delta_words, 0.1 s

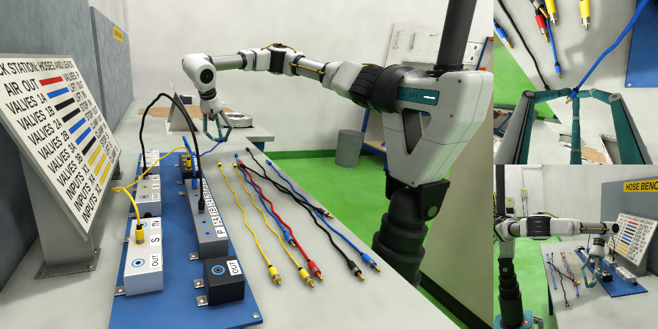R -85 287 1052, 20 87 45, -91 0 41, 7, tips 0 -16 199, 5 5 197, -6 4 197. Base. Camera 354, 2 35 94, 100 -6 0

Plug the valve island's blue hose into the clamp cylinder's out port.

R left 14 up 56 near 19 tipnear 6 ccw 1 tipleft 2 open 15t500531486i487478491m512480491 B500500500
